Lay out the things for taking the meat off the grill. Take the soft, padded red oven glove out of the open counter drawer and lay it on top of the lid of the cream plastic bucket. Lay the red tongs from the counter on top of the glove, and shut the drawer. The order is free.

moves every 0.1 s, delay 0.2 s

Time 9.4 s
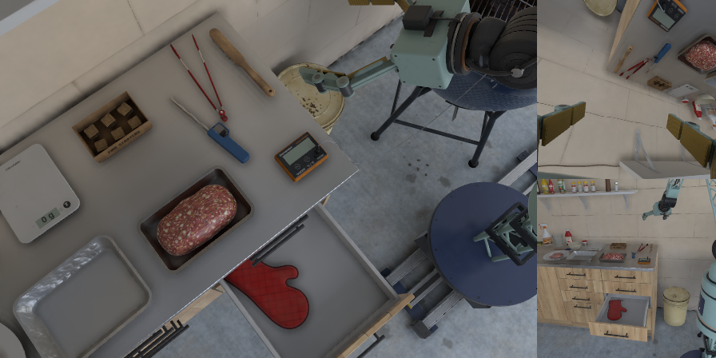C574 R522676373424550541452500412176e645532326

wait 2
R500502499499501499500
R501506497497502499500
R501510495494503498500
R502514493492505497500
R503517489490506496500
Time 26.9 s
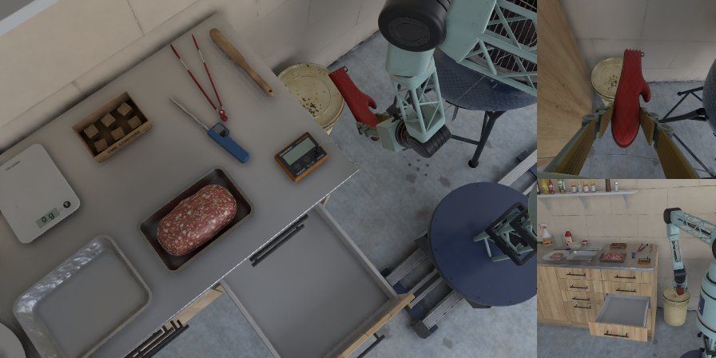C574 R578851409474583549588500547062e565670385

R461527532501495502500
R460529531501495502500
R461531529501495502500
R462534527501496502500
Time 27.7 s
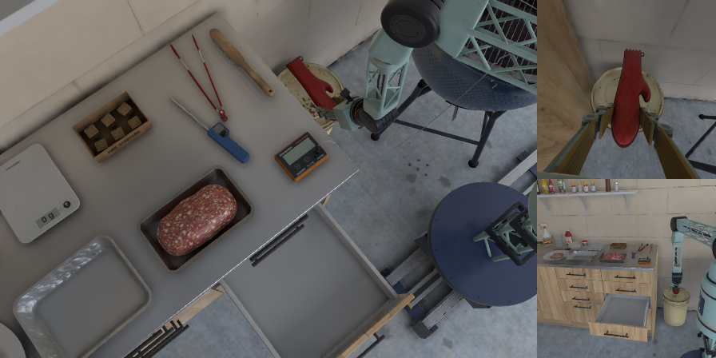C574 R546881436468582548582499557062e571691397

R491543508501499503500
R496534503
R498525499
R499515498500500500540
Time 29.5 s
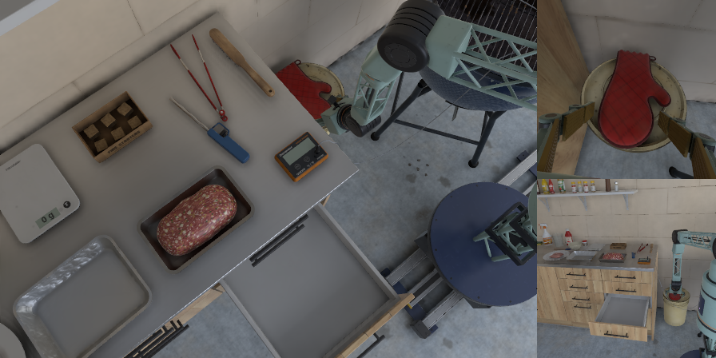C574 R543896439465581548581500558146e575712397

R510450487
R507444489
R503442493499502499460
R498443497499502499460
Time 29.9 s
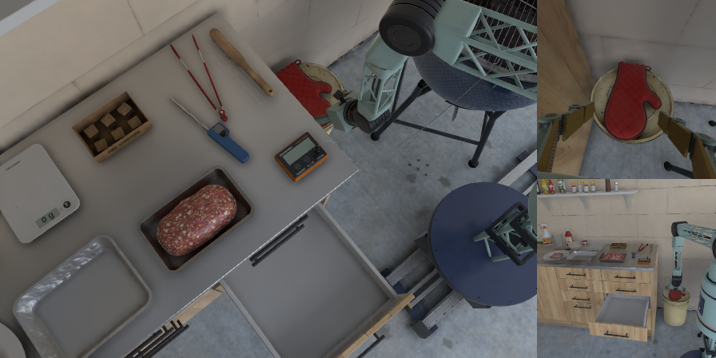C574 R546877435465581548581501558146e571691397

R496442499499502499460
R493442501500502499460
R492442502500503498460
R490441503500503498464
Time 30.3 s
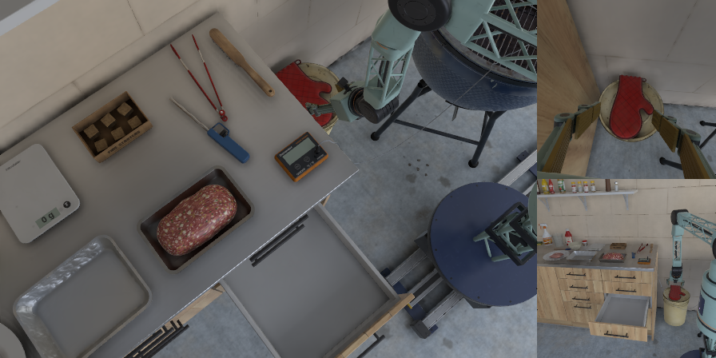C574 R544850434466581548583501556100e571667395

R489442503
R488442504500502499500
R488442504500503499500
R487442504
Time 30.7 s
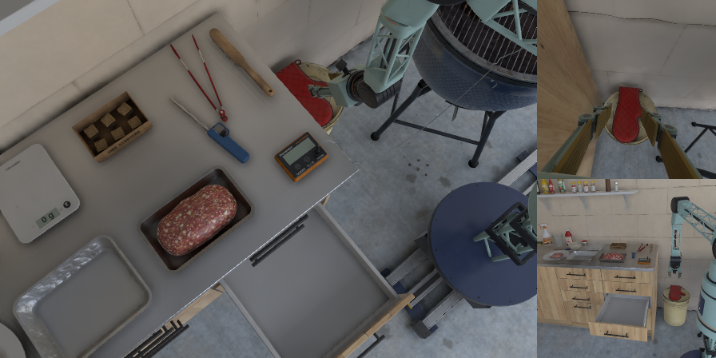C574 R540827435468581548584501554072e573643391

R487443503499502499500
R486443503499502499500
R485442503500502499500
R484442501500502499500
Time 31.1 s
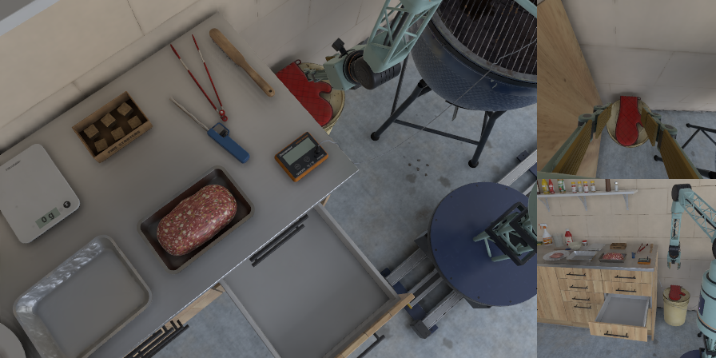C574 R535806437470582548585501552072e578620386

R483444500
R481444498
R479445497501501500500
R475447494
